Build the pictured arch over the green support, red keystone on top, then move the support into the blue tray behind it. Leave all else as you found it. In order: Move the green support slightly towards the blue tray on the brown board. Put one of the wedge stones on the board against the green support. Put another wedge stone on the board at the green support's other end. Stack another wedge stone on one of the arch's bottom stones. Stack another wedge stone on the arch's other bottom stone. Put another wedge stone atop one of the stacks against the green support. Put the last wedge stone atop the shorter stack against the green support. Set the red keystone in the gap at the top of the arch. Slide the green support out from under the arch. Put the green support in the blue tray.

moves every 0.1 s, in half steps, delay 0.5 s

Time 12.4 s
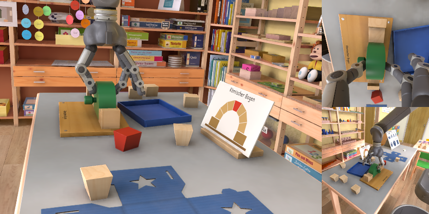C516 R465553475501600499596499529039t500467675i530594676m500530678r470594676e397424435

Rt500496500m500504500
Rt500488500i500515492m500512500r500515492
R499490501t500487500i500519489m500514500r500519489
R497478506i500523485r500523485
R492460520503502500500i500516489r500516489
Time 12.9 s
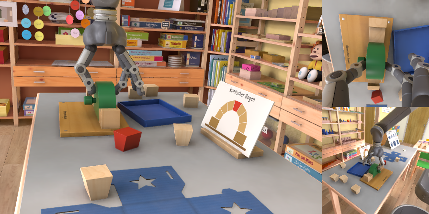C516 R465553474501600499596499529044t500465676i530594676m500532678r470594676e397424435

R489448537504502501500i500511492r500511492
R495448559510502504500i500506495r500506495
R505460578518504507500
R523486586523504508500
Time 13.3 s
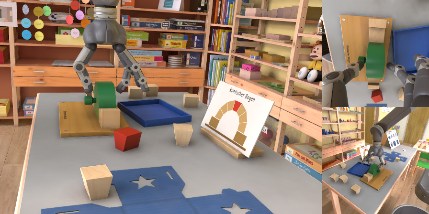C516 R465551475501600499596499529066t500455676i530609669m500544678r470609669e396423435

R535510590526504508500i500503497r500503497
R544528587526504508500
R545534583527506507500i500504496
R545534583528506505500r500504496
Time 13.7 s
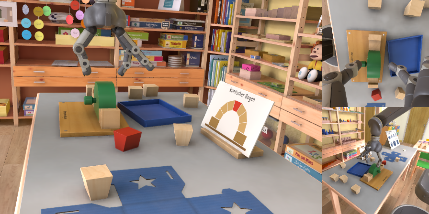C516 R463541485500600505596499527072t500451675i530623659m500547678r470623659e392422434

R545534583526506505500i500504496
R544534584521506504500e571548510
R539534583520504503500r500504496
R528534560
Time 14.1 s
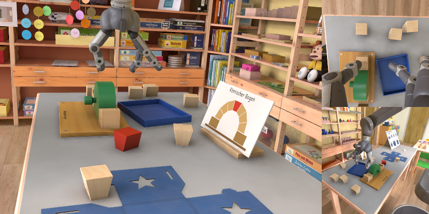C516 R471543505494597523597500524073t500451675i530622660m500547678r470622660e404427438

R515536537506502500500
R507524518
hold
hold
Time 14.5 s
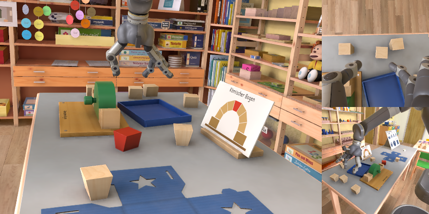C516 R480550524491592539598501521073t500451675i530622660m500547678r470622659e420436441

R499498499501500499500
R500500500
R500504500t500504500i500503497m500496500r500503497
R500518500t500505500m500495500
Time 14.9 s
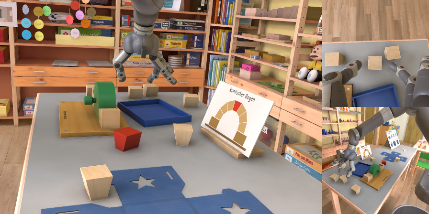C516 R483556532491590542598501520073t500451675i530622660m500547678r470622659e428444444

R499532499m500495500
R500540497500498500500t500505500m500495500r500503497
R500542497t500505500m500495500
R500534500t500505500m500495500
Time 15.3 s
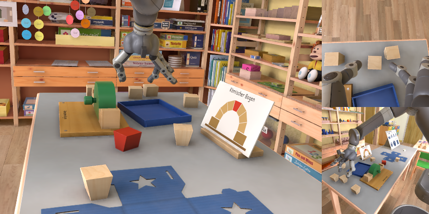C516 R483556532491590543598500520073t500451675i530622660m500547678r470622659e427443444

R500522500t500505500m500495500
R500512500t500505500m500495500
Rt500505500m500495500
Rt500505500m500495500
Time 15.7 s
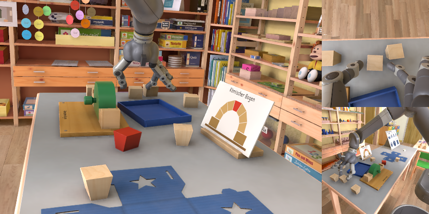C516 R483563532491590543598500521061t500456676i530621660m500541678r470621660e430446445

Rt500505500m500495500
Rt500505500m500495500
Rt500499500m500499500
Rt500507498i500502498m500488496r500503498
